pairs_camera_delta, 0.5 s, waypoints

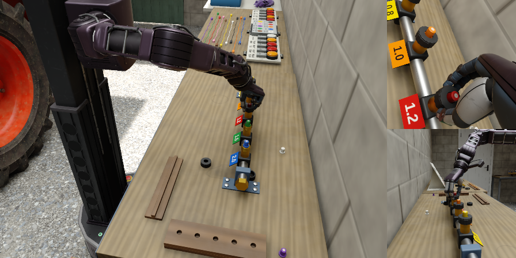R 194 -76 1013, -1 81 59, 87 -29 40, 27, tips 11 19 104, 20 58 106, 5 60 105, -8 34 50, -18 33 45. Base. Camera 1495, 0 -80 -60

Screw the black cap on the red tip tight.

position x=+1 y=+1 z=-1 rotation rx=-0.1 ry=+46.1 rz=+34.4 grip=-14 thumb thumb_x=+3 thumb_y=+11 thumb_z=-3 index index_x=-1 index_y=-7 index_z=-1 middle middle_x=+0 middle_y=-5 middle_z=-2 ring ring_x=+0 ring_y=+0 ring_z=-1 little little_x=+0 little_y=+1 little_z=-1 | base forward=+0 left=+0 turn_left=+0.0
